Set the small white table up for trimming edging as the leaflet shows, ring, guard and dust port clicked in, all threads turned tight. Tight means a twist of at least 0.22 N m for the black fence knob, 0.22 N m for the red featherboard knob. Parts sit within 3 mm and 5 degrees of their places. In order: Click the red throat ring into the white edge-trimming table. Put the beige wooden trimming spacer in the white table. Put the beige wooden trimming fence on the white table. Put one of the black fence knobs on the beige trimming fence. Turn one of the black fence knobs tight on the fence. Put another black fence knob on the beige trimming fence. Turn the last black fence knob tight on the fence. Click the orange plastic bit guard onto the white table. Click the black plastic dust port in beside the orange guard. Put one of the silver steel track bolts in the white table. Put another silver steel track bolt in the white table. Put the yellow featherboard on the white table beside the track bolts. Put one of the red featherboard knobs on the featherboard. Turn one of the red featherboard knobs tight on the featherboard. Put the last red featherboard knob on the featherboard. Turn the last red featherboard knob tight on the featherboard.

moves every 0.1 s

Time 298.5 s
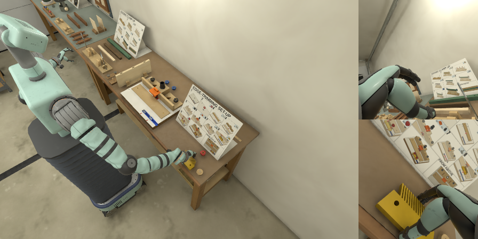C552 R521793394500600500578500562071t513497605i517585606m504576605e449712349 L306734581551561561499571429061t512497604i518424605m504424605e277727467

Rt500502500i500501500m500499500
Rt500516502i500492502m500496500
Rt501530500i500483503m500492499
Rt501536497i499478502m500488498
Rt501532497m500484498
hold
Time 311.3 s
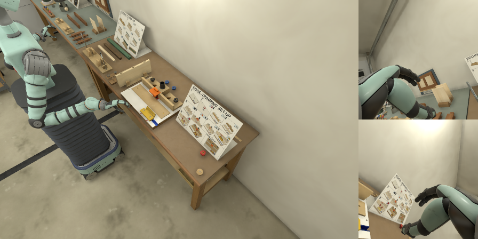C552 R423744457573568495568427503052t513507605i520571605m505571605e311728423 L243734664551561560499571430061t512497604i518424605m504424605e213727551

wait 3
R502500501
hold
hold
R501499500
hold
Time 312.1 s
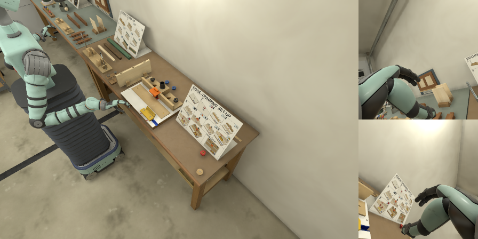C552 R424744458573568495568427503052t513507605i520571605m505571605e311728423 L243734664551561560499571430061t512497604i518424605m504424605e213727551

B500499503
B500494510
B499487521
B499481533
B499475543
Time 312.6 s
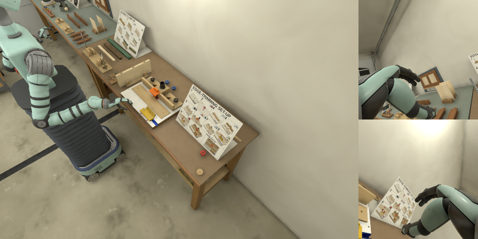C552 R429743462574568500567427508052t513507605i520571605m505571605e319728421 L235734658548561563503571429061t512497604i518424605m504424605e213727541

B500470552
B500465560
B500461567
B500458572
B500456575
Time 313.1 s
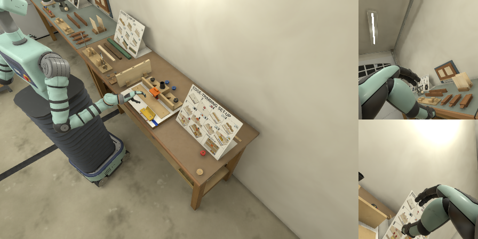C552 R449744480572568517564427523052t513507605i520571605m505571605e352728415 L215734625532561573519571432061t512497604i518424605m504424605e220727507

B500455577
B500456578
B500456576
B500458572
B500461567
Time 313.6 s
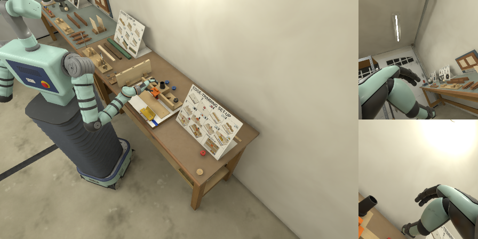C552 R466744509564568537555427540052t513507605i520571605m505571605e392728418 L201734580509561579538571441061t512497604i518424605m504424605e239727469

B500465560
B500470552
B499475543
B499481533
B500488522
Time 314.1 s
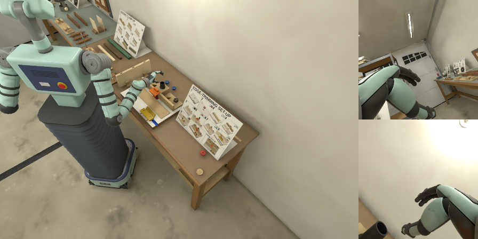C552 R473744530555568548546427550052t513507605i520571605m505571605e416728426 L199733551494561579548571449061t512497604i518424605m504424605e257727448

B500494510
hold
hold
hold
hold
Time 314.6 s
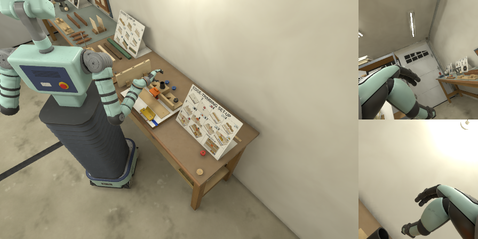C552 R473744532555568549545427551052t513507605i520571605m505571605e418728428 L198734548493561579549571450061t512497604i518424605m504424605e259727446

hold
hold
hold
hold
R507503499499502503500
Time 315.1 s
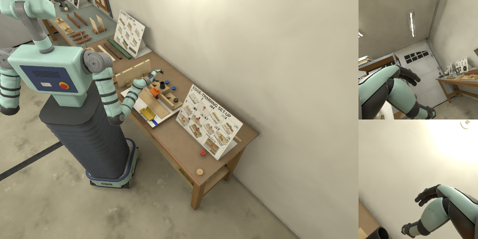C552 R473744532555568549545427551052t513507605i520571605m505571605e418728427 L199734548493561579549571450061t512497604i518424605m504424605e259727446

R515508497497504506500
R522513495496506508500
R528516494495509510500
R532518493494510512500
R534519492494510513500e525497508
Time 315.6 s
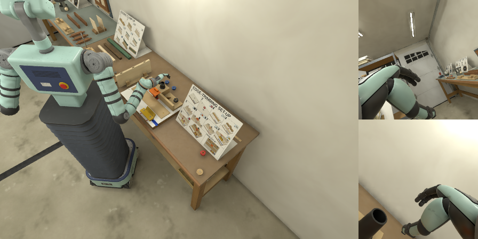C552 R485752528548580537563439548052t513507605i520571605m505571605e426728430 L199734548493561579549571450061t512497604i518424605m504424605e259727446

R534520491494510513500e525496509
R534520492493510513500e523497512
R534519492493510513500e523496514
R535519492494511513500e523496515
R535520492494511513500
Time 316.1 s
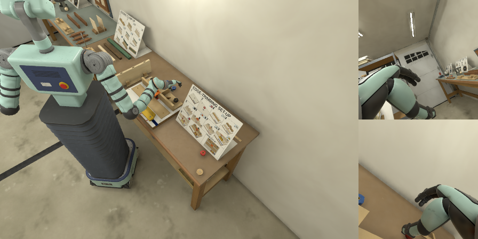C552 R504764522532593520584463540052t513507605i520571605m505571605e439725437 L199734548493561579549571450061t512497604i518424605m504424605e259727447

R534520491493510513500
R534519491493510513500
R534519492494510513500
R532518492494510512500
R529516492494509510500
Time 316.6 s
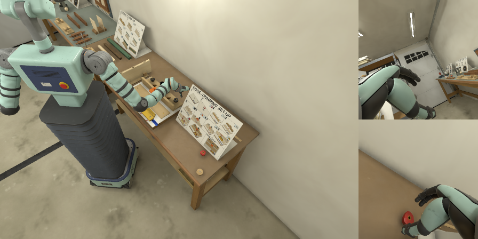C552 R522776516510599505596489525052t513507605i520571605m505571605e452722449 L199734548493561579549571450061t512497604i518424605m504424605e259727446

R523513494495507508500
R517509496497505506500
R509503498499503503500
hold
R500498500
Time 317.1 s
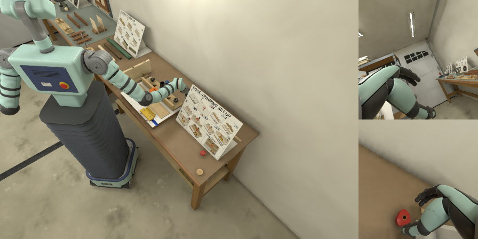C552 R529781514500600500599500517052t513507605i520571605m505571605e457720456 L199734548493561579549571450061t512497604i518424605m504424605e259727446

hold
R500500501
R499507501499500500500
R499514500
R499518499
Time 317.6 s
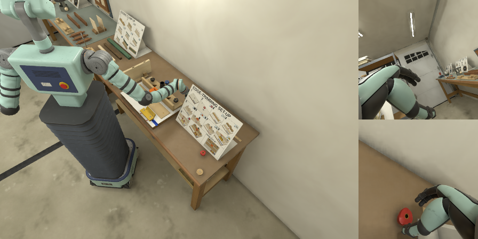C552 R529783513500600500599500517052t513507605i520571605m505571605e457721458 L199734548493561579549571450061t512497604i518424605m504424605e259727446

R499519499
R500514500
R500508501
R500503501
hold
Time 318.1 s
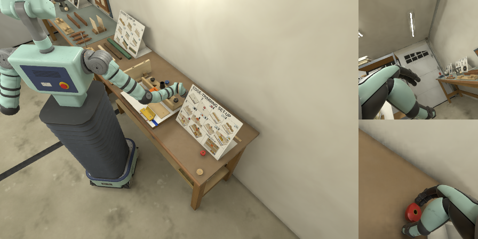C552 R529792513500600500599500517052t513507605i520571605m505571605e456722461 L199734548493561579549571450061t512497604i518424605m504424605e259727446

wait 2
R499499500
Rt500504500i500495500m500495500
hold
Ri500495500m500495500
Rt500504500i500495500m500495500
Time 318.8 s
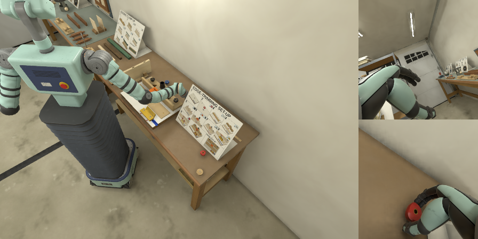C552 R529792513500600500599500517044t513510605i520567605m505567605e456722461 L199734548493561579549571450061t512497604i518424605m504424605e259727446

Rt500504500i500495500m500495500
Ri500495500m500495500
Rt499504500i500495500m500495500
Rt499505500i500495500m500495500
Rt500505500i500495500m500495500
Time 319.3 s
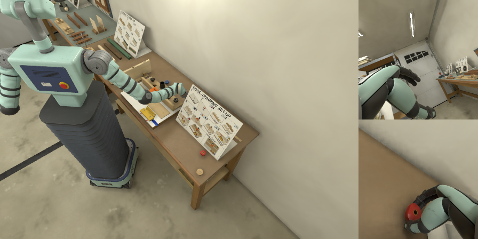C552 R529792513500600500599500517032t513515605i520560605m505560605e456722461 L199734548493561579549571450061t512497604i518424605m504424605e259727446

Rt500502500i500499500m500499500
Rt501507498i500498499m500498499
Rt501513497i499495499m500496498
Rt501516496i499493498m500494497
Rt501514497
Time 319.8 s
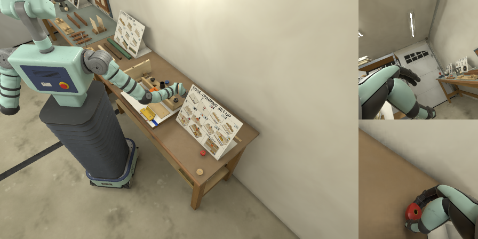C552 R529792513500600500599500517030t513517604i520560605m505559605e456722461 L199734548493561579549571450061t512497604i518424605m504424605e259727446

Rt501514497i499492498m500493498
hold
hold
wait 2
R500498500
hold
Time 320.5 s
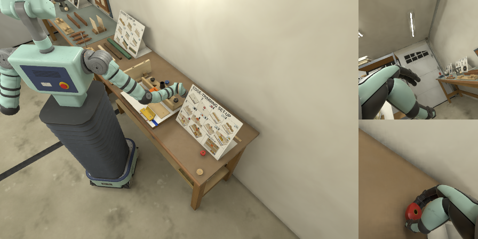C552 R529792513500600500599500517029t513517604i520560605m505559605e456722461 L199734548493561579549571450061t512497604i518424605m504424605e259727446

hold
hold
R499493500
R499487500
R500481501e504495490
R500476501
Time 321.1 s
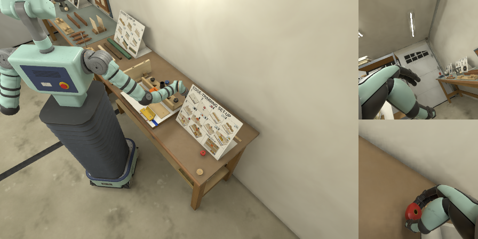C552 R529786513500600500599500517029t513517604i520560605m505559605e457721458 L199734548493561579549571450061t512497604i518424605m504424605e259727446

R499470500
R499466500
R497464502500499500500
R493465503500498500500
R485472505
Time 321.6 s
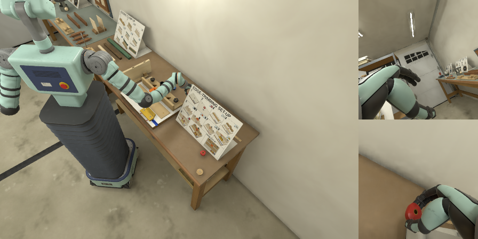C552 R527768514501600500598499519029t513517604i520559605m505559605e458718451 L199734548493561579549571450061t512497604i518424605m504424605e259727446

R477480507499499501500
R471488510499499501500
R468495511500499500500
R472498509500499500500
R479499507
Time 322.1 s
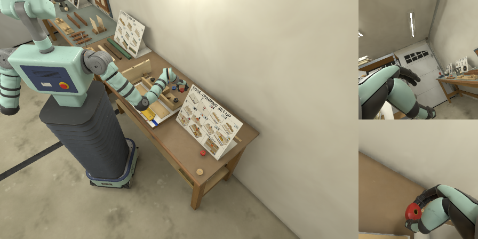C552 R512763518501600499598499521029t513517604i520559605m505559605e452722449 L199734548493561579549571450061t512497604i518424605m504424605e259727446

R488499505e498501499
Re501498499
hold
hold
hold
hold
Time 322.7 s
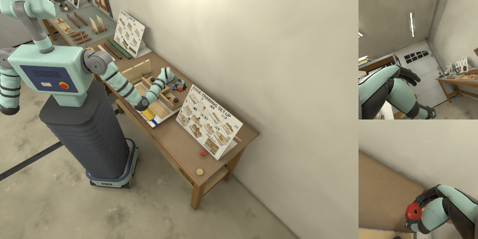C552 R510764519500600499598500521029t513517604i520559605m505559605e452722449 L199734548493561579549571450061t512497604i518424605m504424605e259727447

B500502498
B502510493
B504521485
B507532477
B509541470
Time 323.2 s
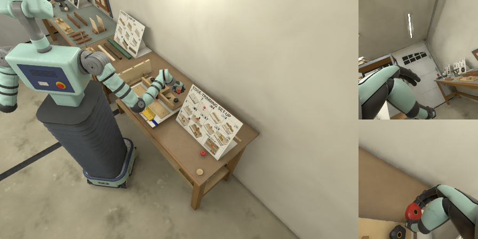C552 R507764515500600500598500517029t513517604i520559605m505559605e442722447 L197733554495561579547571448061t512497604i518424605m504424605e249727453

B510550465
B512556460
B514560456
R501500501 B514563455
B514564454
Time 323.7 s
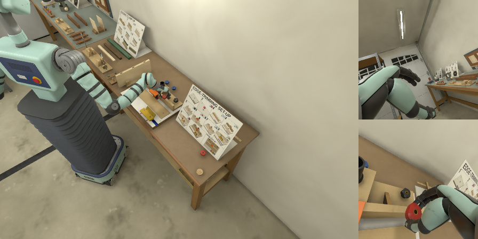C552 R479763500500600499600500501029t513517604i520559605m505559605e408722443 L179734590509561579538571441061t512497604i518424605m504424605e218727479

B514562455
B513559457
R501500501 B512553461
B510546467
B508538473
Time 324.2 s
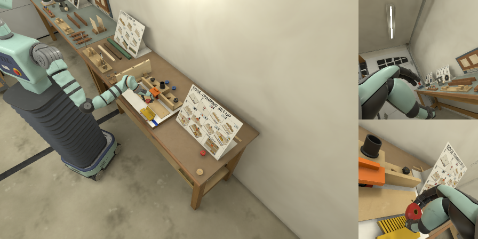C552 R451763491501600499599499486029t513517604i520559605m505559605e373722445 L169735626521561576529571435061t512497604i518424605m504424605e191727509

B506528480
B503517488
hold
hold
hold
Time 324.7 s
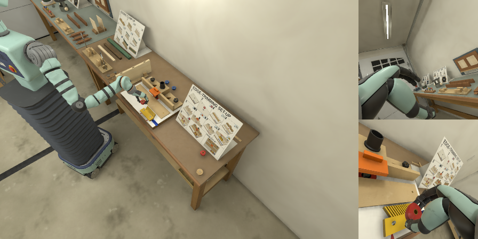C552 R445763489500600499598500481029t513517604i520559605m505559605e364722446 L168734635524561576526571434061t512497604i518424605m504424605e185727518

hold
hold
hold
hold
hold
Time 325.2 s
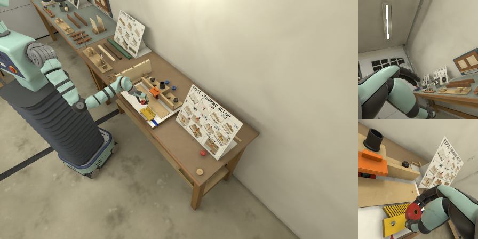C552 R445763489500600499598500482029t513517604i520559605m505559605e364722446 L168734635524561576526571434061t512497604i518424605m504424605e185727518

hold
R501500500
R499503500
R497507501
R497510501500499500500t502514497i499492498
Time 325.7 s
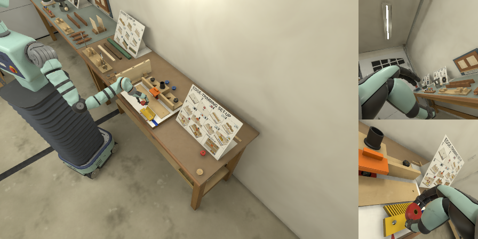C552 R445765488500600499598500482029t513517604i520559605m505559605e363723446 L169734635524561576526571435061t512497604i518424605m504424605e185727518

R498511500
R499511500
R500510500
R500505501
R500501501
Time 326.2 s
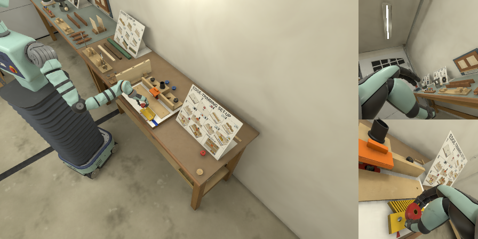C552 R444771488500600499598500482029t513517604i520559605m505559605e362723447 L168734635524561576526571435061t512497604i518424605m504424605e185727518

hold
hold
R500505501
R500511501
R500513501
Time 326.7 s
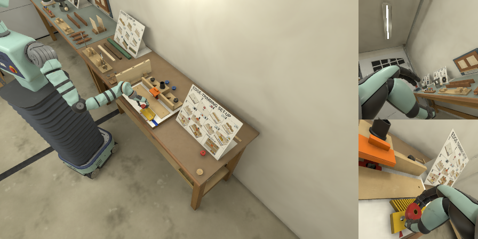C552 R444774489500600499598500482029t513517604i520559605m505559605e362724447 L168734635524561576526571435061t512497604i518424605m504424605e185727518

R499513500
R499510500
R500506501
R500504501
R500503500
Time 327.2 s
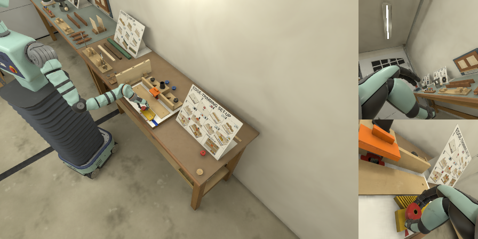C552 R444780489500600499598500482029t513517604i520559605m505559605e362725448 L168734635524561576526571435061t512497604i518424605m504424605e185727518

hold
hold
R500500501500508500500
R500500501500515500500
R500500501500518500500
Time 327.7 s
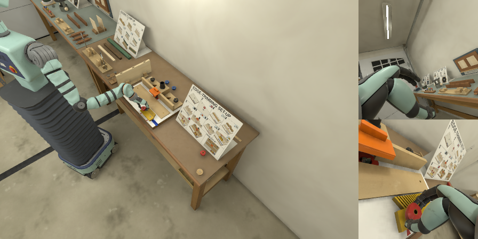C552 R444780488500600500595500468029t513517604i520559605m505558605e361727452 L168734635524561576526571435061t512497604i518424605m504424605e185727518

R500500501500518500500
R500499500500518500500e500507520
R500500500499519500500
R500500501499519500500
R500499501500518500500
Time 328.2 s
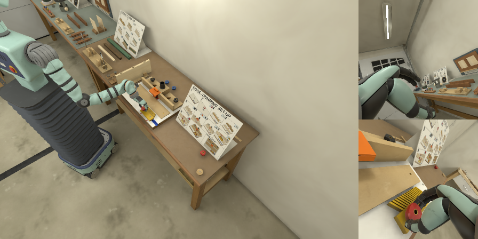C552 R444780489500600500578500438029t513517604i520559605m505559605e361732464 L168734635524561576526571435061t512497604i518424605m504424605e185727518

R500499500500518500500
R501500500500519500500
R500499501500519500500
R500499501499517501500t501510498i500494499m500495498
R500500500499510501500t500504500i500498500m500498500
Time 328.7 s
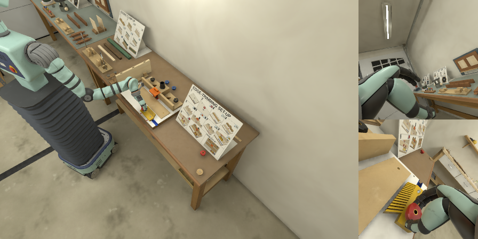C552 R444780489499600500554500416030t512517604i520559605m506559605e362733477 L168734635524561576526571435061t512497604i518424605m504424605e185727518

Rt500499500i500501500m500501500
Ri499502500
Rt501499500i499502500m500502500
Rt501498500i500503500m500503500
Rt500495500i500506500m500507500
Rt500493500i500507500m500509500
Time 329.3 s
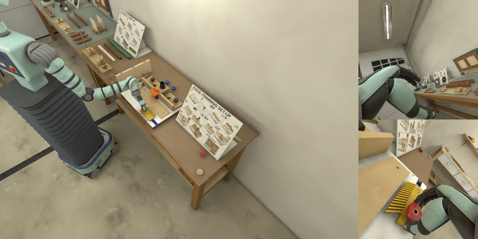C552 R443780488499600500553500415040t513512605i520565605m506564605e362733478 L168734635524561576526571435061t512497604i518424605m504424605e185727518

Rt500496500i500506500
hold
hold
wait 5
R500497501
R500489500e501500498
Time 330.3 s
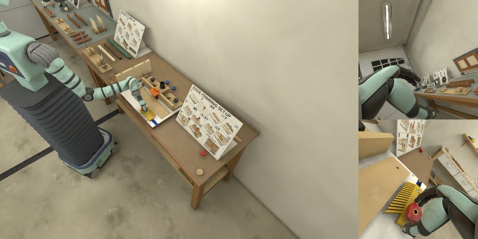C552 R444780488499600500553500415048t513509605i520569605m506570605e363733479 L168734635524561576526571435061t512497604i518424605m504424605e185727518

R500480500e500500499
R500477500e500501502
R500478500e500500504
R500487500e500500503
R500495501e500500501
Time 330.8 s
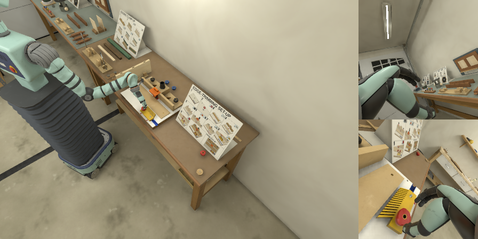C552 R444770488500600500553500415048t513509605i520569605m506570605e362733479 L168734635524561576526571435061t512497604i518424605m504424605e185727518

hold
hold
Ri500501500
Rt514507501i501509500m500504501
Rt535524495i502524495m500515502
Rt545544482i502538486m499537496
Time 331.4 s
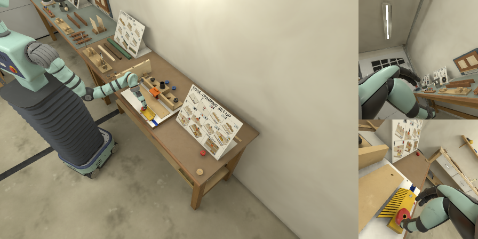C552 R444770488499600500553500415049t527516605i521579605m506575607e363733479 L168734635524561576526571435061t512497604i518424605m504424605e185727518

Rt532557467i502539479m498549484
Rt500559461i500524485m498541480
Rt487540472i500510492
Rt488520486i500506494m500504496
Rt494504499i501501499m500494505
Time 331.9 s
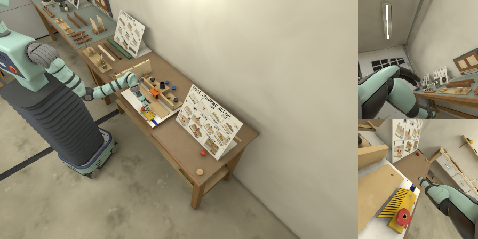C552 R444770488499600500553500415024t551585563i522617585m504626589e363733479 L168734635524561576526571435061t512497604i518424605m504424605e185727518

Rt496494508i501491508m500457518
Rt491488514i502483513m500419499
Rt484483513i502481514m501420464
Rt482487509i501487508m501451451
Rt487491503m501486466
